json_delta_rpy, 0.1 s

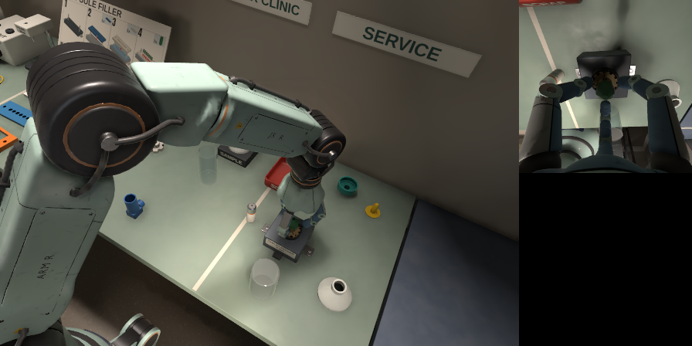R 446 -168 903, 0 0 -100, -43 -90 0, 42, tips 0 -29 146, 25 14 147, -25 15 147. Base. Camera 40 -324 1526, 56 36 -75, 61 -79 8

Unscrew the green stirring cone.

{"arm": {"position": {"x": 0.0, "y": 0.0, "z": -0.4}, "rotation": {"roll": 0.0, "pitch": 0.0, "yaw": -11.4}}}
